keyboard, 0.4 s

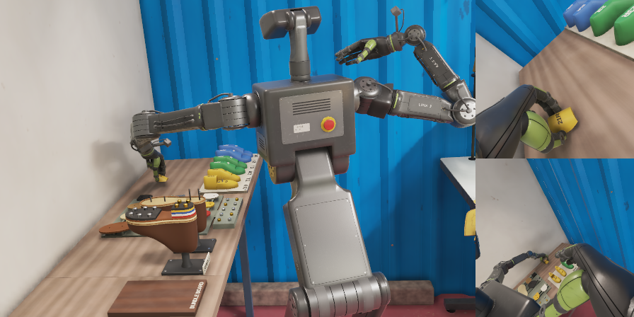R 353 209 1761, -87 40 -29, -35 -8 93, 96, tips 15 -12 123, 21 106 124, 4 106 125, -13 107 122, -28 104 102. L -393 660 2057, -1 100 0, -18 0 -98, 31, tips 15 -22 124, 24 -69 126, 6 -69 125, -10 -42 56, -22 -42 51. Base. Camera 694, -3 29 96, 100 9 0

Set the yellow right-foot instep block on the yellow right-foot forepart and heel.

R> s1 L> d72 r31 s34 q1 x15
